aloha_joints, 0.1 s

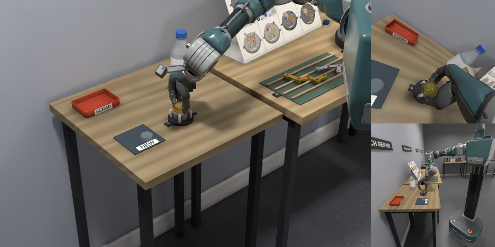R joints 76 59 -102 112 40 -90 121, 495 -289 48, -1 -1 -100, 53 -85 1, 39, tips 15 19 124, 23 72 125, 6 72 125, -10 41 57, -22 41 52. Torso joints 672. Base. Camera 275 1134 946, 12 -82 -56, -99 -14 -1
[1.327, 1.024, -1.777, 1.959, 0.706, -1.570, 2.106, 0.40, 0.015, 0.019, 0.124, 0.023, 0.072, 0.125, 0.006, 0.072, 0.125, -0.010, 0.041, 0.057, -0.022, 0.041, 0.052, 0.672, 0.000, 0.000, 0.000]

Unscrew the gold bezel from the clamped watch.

[1.360, 1.175, -1.843, 2.031, 0.585, -1.203, 1.690, 0.25, 0.016, 0.034, 0.121, 0.023, 0.066, 0.124, 0.006, 0.067, 0.123, -0.010, 0.042, 0.056, -0.021, 0.042, 0.051, 0.673, 0.000, 0.000, 0.000]
